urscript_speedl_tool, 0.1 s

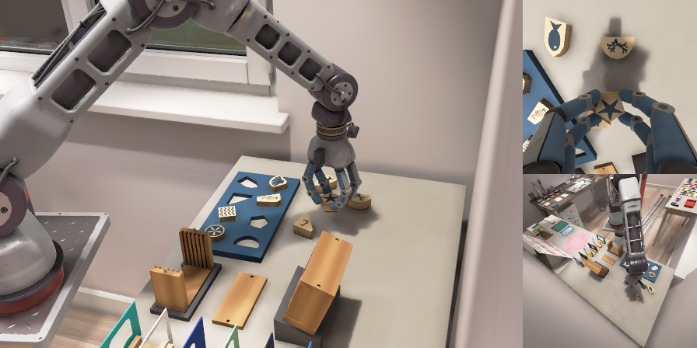R 104 718 1042, 0 100 0, 78 0 -63, 24, tips 19 -19 146, 18 20 146, -18 20 146, -18 -19 146. Base. Camera 785, -3 53 85, 100 6 0

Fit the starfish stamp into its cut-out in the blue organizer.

speedl(in_tool([-0.123, -0.231, 0.009, -0.05, 0.06, -1.35]), a=5)
rq_move(237)
set_thumb([0.000, 0.000, 0.000])
set_index([0.000, 0.000, 0.000])
set_middle([0.000, 0.000, 0.000])
set_ring([0.000, 0.000, 0.000])
set_base([0.000, 0.000, 0.00])
